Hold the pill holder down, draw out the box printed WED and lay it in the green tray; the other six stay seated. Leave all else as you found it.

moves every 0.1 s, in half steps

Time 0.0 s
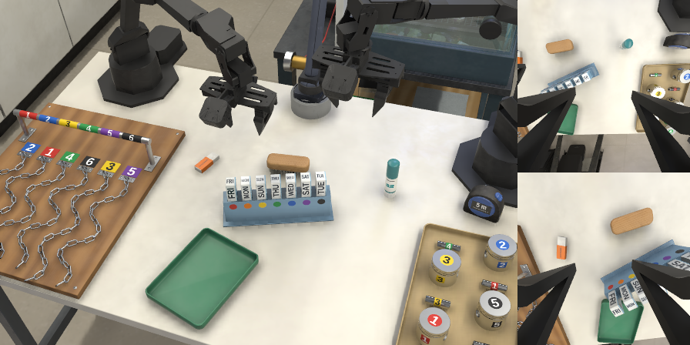C546 R480718488499600501592502460066 L532686462501600500591499459066

R502480499496500498500 L500488500498500504500
R501480497495498496500 L500490500
R498480494492494496500 L497492499498504504500
R494482487489484491500 L493496500499508506500
R488484482482474488500 L488502501497514507500
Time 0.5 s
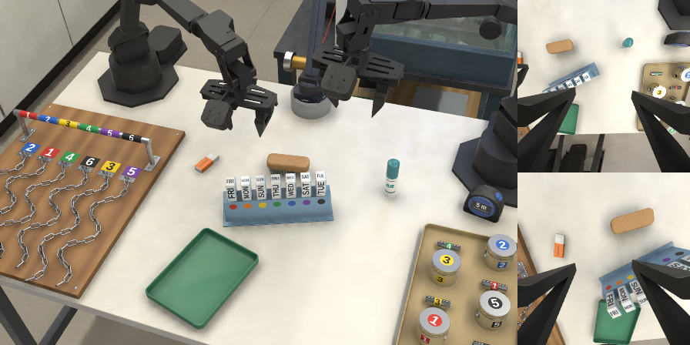C546 R480720487500600500594500466066 L531686462501600500590499457066

R479476476476468483500 L481510501497518507500
R475470471474466479500 L475518503497524507500
R474470469473464478500 L470524501497528507500
R475472471473462478500 L468528500496530508500
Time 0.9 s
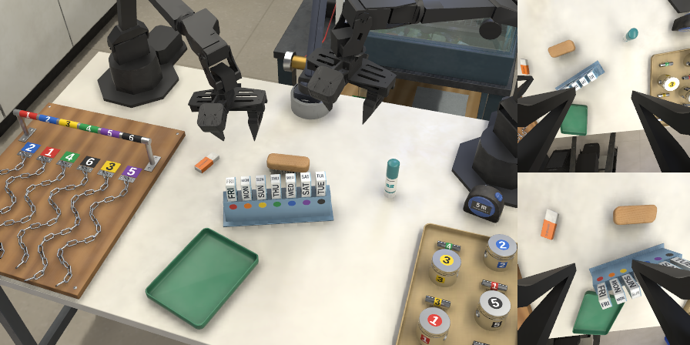C546 R476721483510599490599489487066 L527689462498600499584502445066

R475472471473462478500 L468528500496530508500
R476472473474462479500 L468528503496530508500
R476472473474462479500 L466528504496530508500
R476470473474462479500 L466530504496530508500
